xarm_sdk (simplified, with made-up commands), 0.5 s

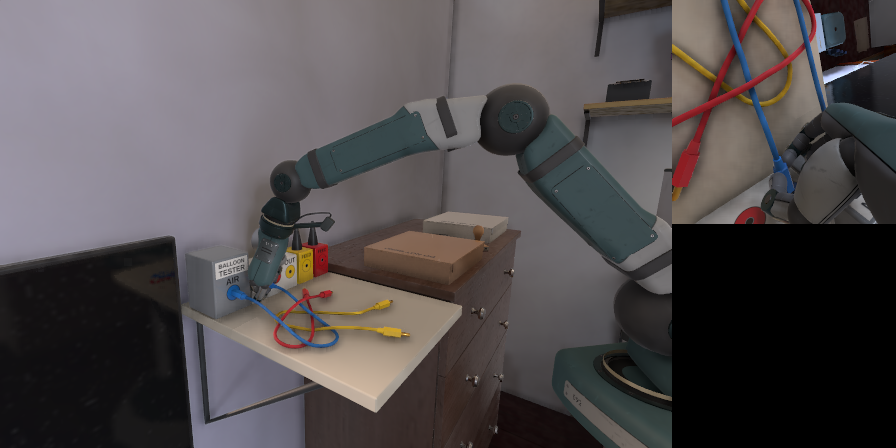R 607 -330 36, 2 -69 -72, 51 63 -59, 3, tips 19 33 107, 19 57 108, 6 45 62. Base. Camera 586 353 298, -17 -97 -19, -98 17 0
arm.set_servo_cartesian([607.1, -329.7, 35.8, -140.9, 21.4, 157.9])
arm.set_gripper_position(29)
arm.move_thumb(18.5, 32.8, 107.0)
arm.move_index(18.7, 56.6, 107.9)
arm.move_middle(6.5, 45.4, 62.4)
base.move(0.0, 0.0, 0.0)

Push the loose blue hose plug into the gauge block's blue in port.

arm.set_servo_cartesian([615.8, -340.1, 35.9, -140.9, 21.2, 157.9])
arm.set_gripper_position(0)
arm.move_thumb(17.2, 47.8, 98.0)
arm.move_index(22.5, 38.7, 95.0)
arm.move_middle(6.5, 45.0, 62.2)
base.move(0.1, 0.0, 0.0)
